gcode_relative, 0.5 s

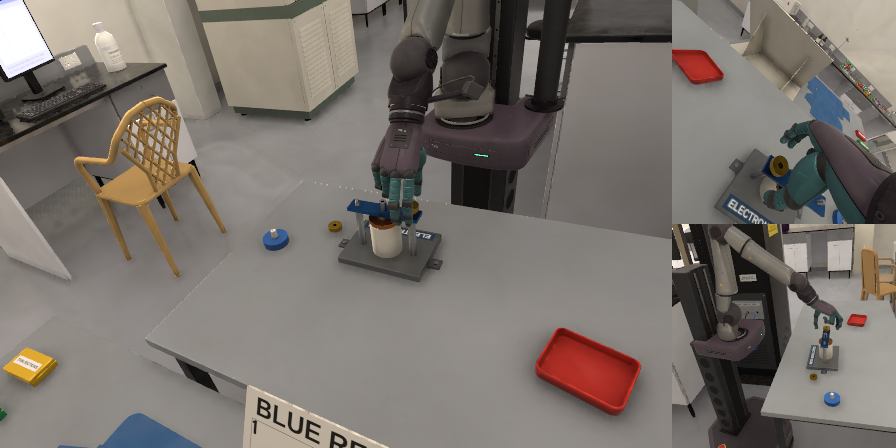R 490 95 135, 0 0 -100, 97 24 0, 73, tips 15 2 124, 24 90 125, 6 91 126, -10 40 66, -22 39 59. Base. Camera 1027 426 578, -58 -56 -60, -60 79 -15

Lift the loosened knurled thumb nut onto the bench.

G91 G1 X0.0 Y0.0 Z-0.5 A0.0 B0.0 C0.0 S29.7
M100 (thumb) 0.1 15.3 0.1
M100 (index) 0.0 -19.1 0.1
M100 (middle) 0.0 -18.9 0.1
